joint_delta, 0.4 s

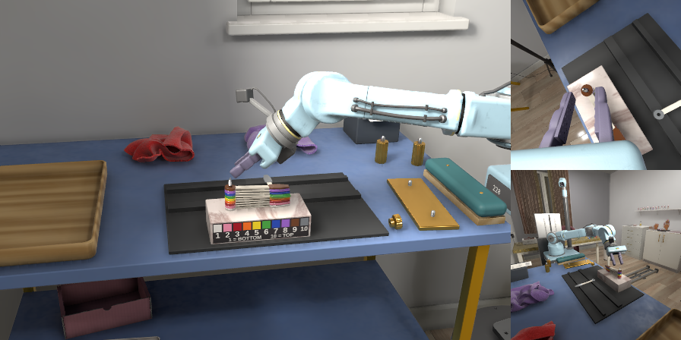R joints -44 79 -88 64 -83 -54 13, 823 122 138, 69 -23 -69, -34 -94 -3, 29. Torso joints 438. Camera 960 1059 547, -16 -90 -41, -99 17 1

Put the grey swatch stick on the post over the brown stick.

R507441587618676509106500
